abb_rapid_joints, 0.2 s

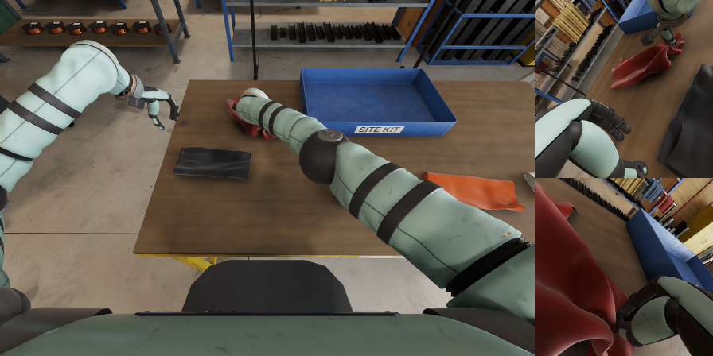R joints 81 -8 -74 13 64 -82 119, 625 -18 13, 3 1 -100, 71 -71 2, 0, tips 12 38 102, 17 44 105, 3 44 104. L joints 47 60 -31 97 96 -90 38, 529 279 147, -14 2 -99, -90 42 14, 36, tips 12 -14 104, 18 -63 105, 3 -63 105. Torso joints 302. Base. Head 0 55. Camera 100 2 555, 52 0 -86, 0 -100 0
T_ROB_R: MoveAbsJ [80.7,-8.0,-74.4,12.9,64.3,-82.4,118.6], vmax, fine, tool0;
T_ROB_R: g_MoveTo 0.0;
T_ROB_R: Set_thumb [11.7,38.0,102.4];
T_ROB_R: Set_index [17.2,43.6,104.8];
T_ROB_R: Set_middle [3.2,43.5,103.9];
T_ROB_L: MoveAbsJ [47.1,59.9,-30.8,96.6,95.7,-89.6,37.6], vmax, fine, tool0;
T_ROB_L: g_MoveTo 36.3;
T_ROB_L: Set_thumb [12.2,-14.5,103.9];
T_ROB_L: Set_index [17.6,-63.4,105.3];
T_ROB_L: Set_middle [3.1,-63.4,104.9];
Set_torso [301.7];
Set_base [0.0,0.0,0.0];
Set_head [0.0,55.0];

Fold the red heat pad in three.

T_ROB_R: MoveAbsJ [80.4,-6.8,-74.2,15.6,64.4,-83.9,120.0], vmax, fine, tool0;
T_ROB_R: g_MoveTo 0.2;
T_ROB_R: Set_thumb [14.0,43.2,100.4];
T_ROB_R: Set_index [16.6,37.9,102.7];
T_ROB_R: Set_middle [3.2,41.5,102.9];
T_ROB_L: g_MoveTo 36.2;
T_ROB_L: Set_thumb [12.3,-14.6,103.9];
T_ROB_L: Set_index [17.6,-63.1,105.3];
T_ROB_L: Set_middle [3.1,-63.5,104.8];
Set_base [0.0,-0.1,0.0];
